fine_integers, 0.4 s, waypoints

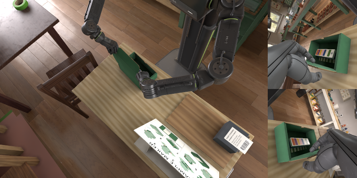R 528 -140 162, 18 26 -95, -64 76 9, 15, tips 12 20 105, 13 58 105, 5 37 62, -8 34 55, -18 33 50. L 529 118 163, 17 -27 -95, 65 76 -10, 15, tips 13 -20 104, 13 -59 105, 5 -37 62, -8 -34 55, -18 -33 50. Base. Camera 762 471 1071, -17 -36 -92, -76 65 -11
52771,-14039,16192,-9583,27040,2732,1474,1243,2002,10470,1278,5814,10527,547,3657,6235,-844,3369,5515,-1817,3277,4992,52942,11753,16253,9715,27005,-2839,1486,1251,-2027,10446,1311,-5859,10539,528,-3687,6194,-837,-3373,5516,-1793,-3270,5003,0,0,0

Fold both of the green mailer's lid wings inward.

51016,-13833,15984,-19,27138,1513,634,1319,2408,10481,1282,4949,10540,543,3655,6242,-851,3373,5522,-1800,3275,4998,51145,11525,16019,141,27125,-1540,803,1250,-2233,10451,1345,-4917,10556,522,-3707,6171,-843,-3375,5464,-1732,-3267,4952,2,17,-4
